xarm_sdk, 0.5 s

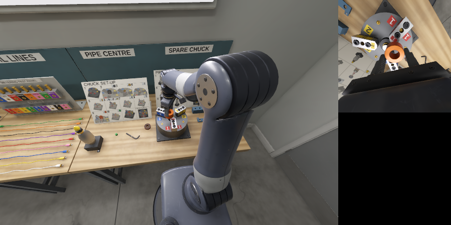R 449 109 194, -1 0 -100, -88 48 1, 53. Base. Head -5 50. Camera 17 147 699, 64 -6 -77, -9 -100 0
arm.set_servo_cartesian([448.6, 108.7, 193.9, 179.4, 0.0, -118.5])
arm.set_gripper_position(410)
base.move(0.0, 0.0, 0.0)
head.move(-5.1, 50.1)

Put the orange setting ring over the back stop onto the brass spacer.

arm.set_servo_cartesian([472.6, 87.1, 186.8, 179.8, -0.2, -118.5])
arm.set_gripper_position(334)
base.move(0.1, 0.0, 0.0)
